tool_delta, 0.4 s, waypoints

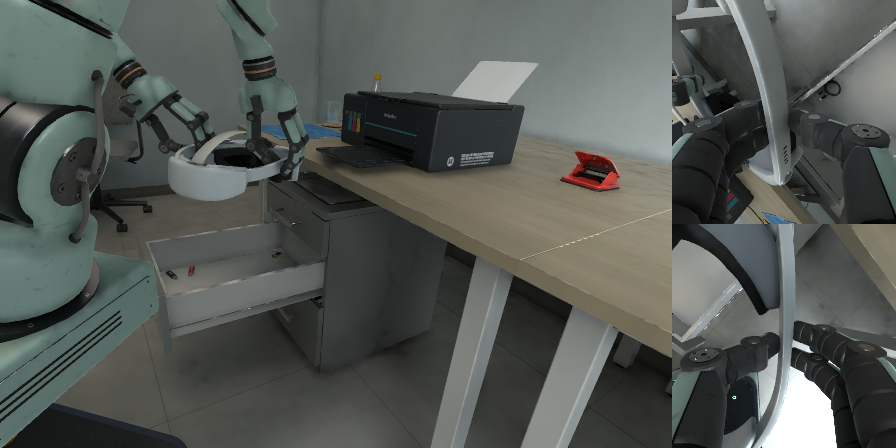R -102 198 789, 20 96 18, 94 -14 -30, 4, tips 0 -14 176, 15 14 178, -15 12 177. L -299 197 849, 63 77 6, -77 60 22, 6, tips 0 14 175, 15 -11 176, -15 -19 176. Camera 673, 3 38 92, 100 -7 0

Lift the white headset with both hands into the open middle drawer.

R531433562499501505496t500520490i500483492m500484493 L451583527493502505494t500483492i500512495m500515494
